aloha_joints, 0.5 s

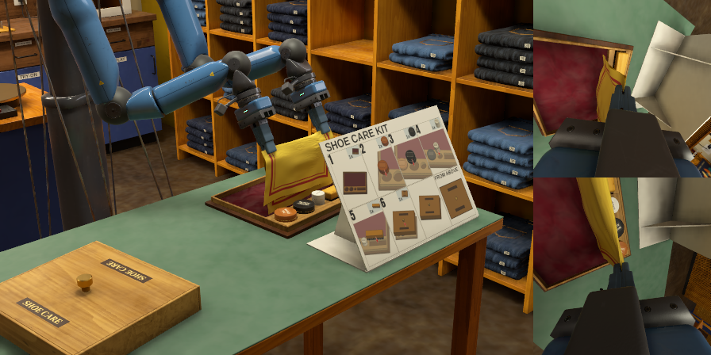R joints -28 9 104 -21 -92 -46, 533 -66 184, 45 -17 -87, 82 -31 49, 3. L joints -7 13 98 6 -83 77, 607 128 184, 45 -17 -88, 82 -31 48, 3. Torso joints 801. Base. Camera 1227 -1589 767, -39 84 -37, 91 41 -3
[-0.118, 0.230, 1.709, 0.113, -1.449, 1.341, 0.03, -0.491, 0.152, 1.814, -0.374, -1.611, -0.796, 0.03, 0.801, 0.000, 0.000, 0.000]

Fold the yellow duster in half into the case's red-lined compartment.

[-0.084, 0.072, 1.718, 0.158, -1.234, 1.284, 0.05, -0.594, 0.039, 1.755, -0.471, -1.453, -0.635, 0.06, 0.801, 0.000, 0.000, 0.000]
